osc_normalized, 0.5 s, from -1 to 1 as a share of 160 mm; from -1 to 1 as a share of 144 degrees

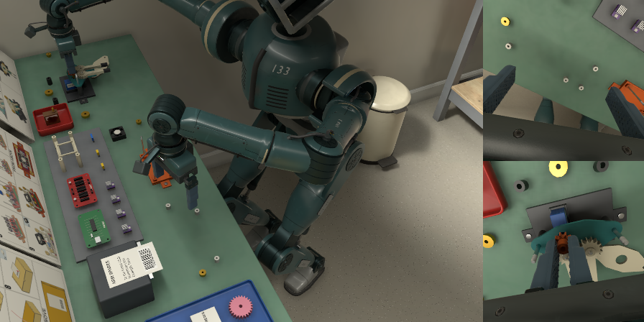R 423 -518 907, 1 0 -100, -29 -96 0, 13. L 508 134 990, 0 0 -100, 0 -100 0, 110. Base. Camera 899 772 1839, -47 -51 -72, -75 66 2

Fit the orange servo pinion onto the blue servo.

[-0.009, 0.008, -0.011, 0.000, 0.000, 0.005, 0.85, 0.000, 0.000, 0.000, 0.000, 0.000, 0.000, -1.00, 0.000, 0.000, 0.000]
